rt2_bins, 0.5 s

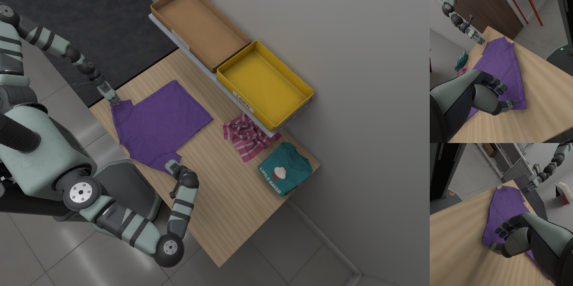R 331 -250 865, -1 3 -100, -3 100 3, 21, tips 12 22 104, 18 56 105, 3 56 105, -10 57 102. L 332 211 867, 0 -3 -100, -8 100 -3, 23, tips 13 -20 105, 18 -56 105, 4 -56 105, -10 -57 102. Base. Camera 269 -510 1963, 26 20 -95, 74 -67 6

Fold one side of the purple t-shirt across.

0 137 136 157 128 128 139 167 128 126 128 128 130 128 128 130 128 128 130 128 165 100 164 127 128 153 169 128 129 128 128 126 128 128 126 128 128 127 128 128 128 128
